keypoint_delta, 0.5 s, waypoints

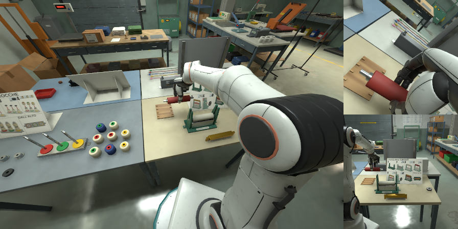R 47 510 612, -1 100 0, -19 -1 98, 36, tips 22 38 176, 34 96 177, 10 96 177, -14 60 80, -31 59 73. Base. Camera 1542, 0 74 67, 100 0 0

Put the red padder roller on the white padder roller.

R608470460499501514506501485t503530491i498485496m499484494r500500499l501500500 B500500500
